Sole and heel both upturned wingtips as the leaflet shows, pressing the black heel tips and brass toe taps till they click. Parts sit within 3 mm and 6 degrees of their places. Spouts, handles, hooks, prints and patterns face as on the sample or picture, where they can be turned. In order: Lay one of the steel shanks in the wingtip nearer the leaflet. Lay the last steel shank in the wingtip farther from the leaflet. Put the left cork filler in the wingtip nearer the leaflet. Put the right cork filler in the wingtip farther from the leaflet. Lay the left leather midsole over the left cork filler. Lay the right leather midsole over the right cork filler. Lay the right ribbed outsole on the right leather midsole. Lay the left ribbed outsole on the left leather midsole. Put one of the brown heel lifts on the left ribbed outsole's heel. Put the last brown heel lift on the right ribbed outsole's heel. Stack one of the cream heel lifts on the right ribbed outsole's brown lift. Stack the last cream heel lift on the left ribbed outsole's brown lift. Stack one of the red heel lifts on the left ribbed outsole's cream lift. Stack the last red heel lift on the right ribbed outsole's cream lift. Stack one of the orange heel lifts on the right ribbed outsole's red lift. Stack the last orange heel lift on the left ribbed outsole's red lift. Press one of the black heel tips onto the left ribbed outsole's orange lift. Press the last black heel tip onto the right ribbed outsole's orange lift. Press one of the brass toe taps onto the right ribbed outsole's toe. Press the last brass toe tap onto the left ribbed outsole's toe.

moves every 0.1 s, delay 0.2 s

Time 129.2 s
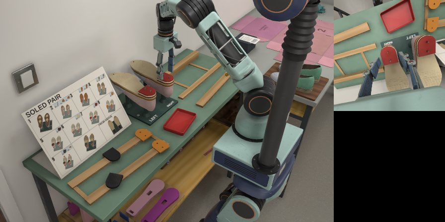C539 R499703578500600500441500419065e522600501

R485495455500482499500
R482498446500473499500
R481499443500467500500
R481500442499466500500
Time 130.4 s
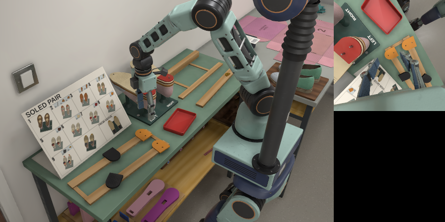C539 R480716524501600501552500415074e531592479

R495535499500494501500
R496522501
R498512501
hold
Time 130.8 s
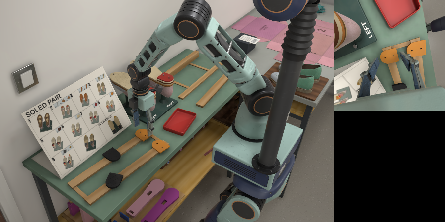C539 R476737521501600500572500430074e519601482

hold
hold
hold
R500503500
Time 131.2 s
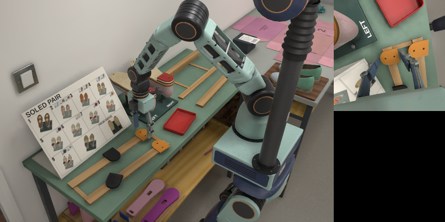C539 R476739521500600500571500430074e517602483

R500506500
R500507500
R500506500500500500485
hold
R500501500
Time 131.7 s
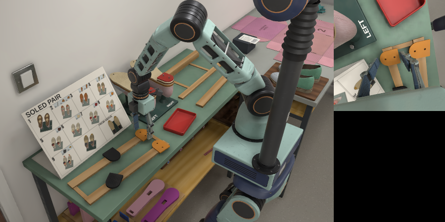C539 R476741521500600500571500430074e516603484

hold
hold
R501496499500500500492
R503491498
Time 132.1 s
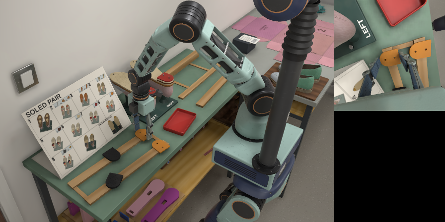C539 R476742521500600500571500430065e516604484

R506482498500498500500
R509473500499494500500
R512467505499484499500
R513465510500473499500
